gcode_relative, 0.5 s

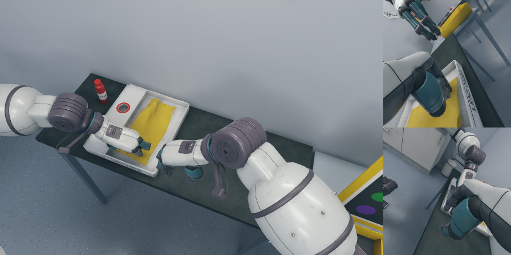R 556 -120 132, 1 0 -100, -6 100 0, 37, tips 21 29 153, 30 87 154, 6 87 154. L 603 55 27, 27 -19 -94, -14 96 -24, 0, tips 30 -54 100, 26 -59 154, 8 -55 93. Base. Camera 314 -240 777, 51 20 -84, 43 -90 4

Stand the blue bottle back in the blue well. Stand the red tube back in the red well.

T1 G91 G1 X0.0 Y0.0 Z0.0 A0.0 B0.0 C0.0 S36.9
T2 G91 G1 X20.9 Y36.3 Z68.3 A0.0 B0.0 C-0.5 S0.0
T2 M100 (index) 0.1 -2.2 0.3
